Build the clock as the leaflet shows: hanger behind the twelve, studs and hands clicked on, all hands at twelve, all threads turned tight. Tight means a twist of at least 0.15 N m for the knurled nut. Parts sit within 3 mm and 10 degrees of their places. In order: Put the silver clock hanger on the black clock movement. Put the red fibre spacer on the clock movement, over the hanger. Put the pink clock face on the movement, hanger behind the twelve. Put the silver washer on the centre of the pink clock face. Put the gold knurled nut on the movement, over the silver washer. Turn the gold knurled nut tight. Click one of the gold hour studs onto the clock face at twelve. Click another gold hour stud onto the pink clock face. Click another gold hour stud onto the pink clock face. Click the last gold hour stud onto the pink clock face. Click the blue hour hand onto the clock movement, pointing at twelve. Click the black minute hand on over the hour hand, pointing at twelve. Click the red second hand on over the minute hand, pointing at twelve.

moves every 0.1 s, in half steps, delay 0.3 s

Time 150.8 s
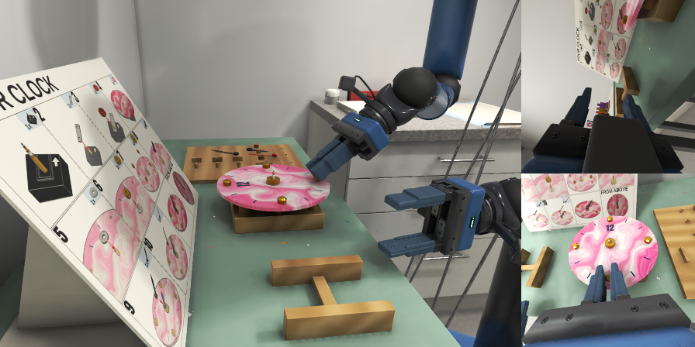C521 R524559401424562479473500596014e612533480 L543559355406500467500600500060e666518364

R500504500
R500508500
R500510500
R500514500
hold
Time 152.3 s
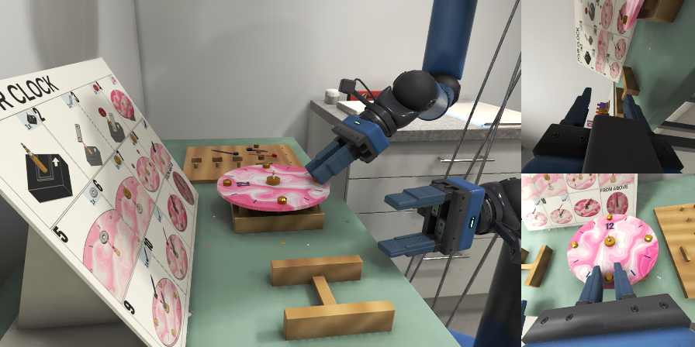C521 R525560401424562479474500596024e612533481 L543559355406500467500600500060e666518364

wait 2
R500482500
R500466503
R495466511500502500500
R489472523500506500500
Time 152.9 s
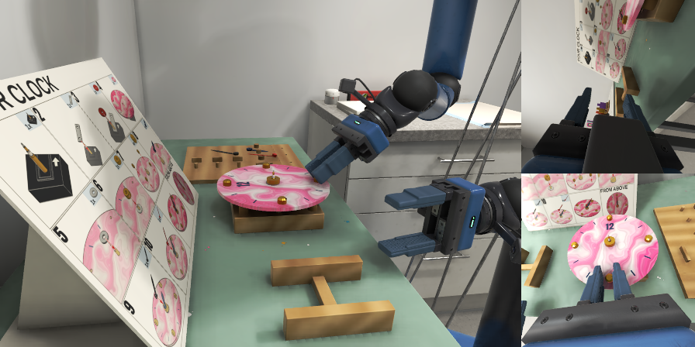C521 R525560401424562479474500596021e612533481 L543559355406500467500600500060e666518364

R480482544500516500500
R473492566500526500500
R466498586500538500500
R461500597500548500500
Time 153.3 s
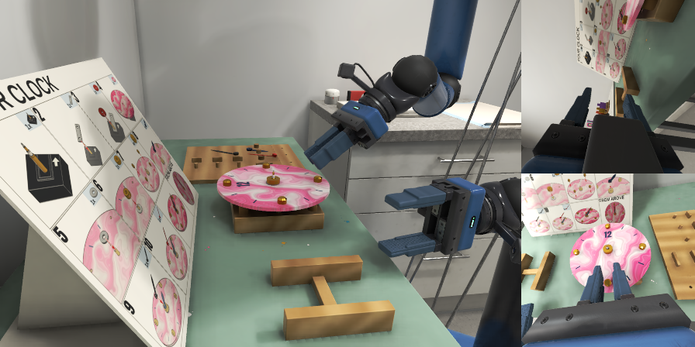C521 R523553404424562481475500597021e612533480 L543559355406500467500600500060e666518364

R461502600501554502500
R464504597501558502500
R468506592500560500500
R470508588500558500500
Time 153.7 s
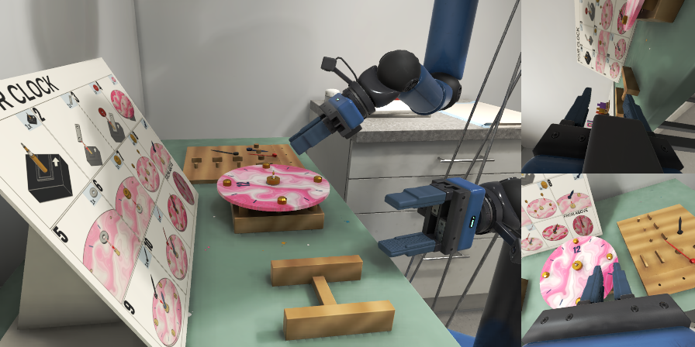C521 R516552421421562502502501600021e612533481 L543559355406500467500600500060e666518364

R471508587502558499500
R473508586502560499500
R473510586501560502500
R473512586501558502500
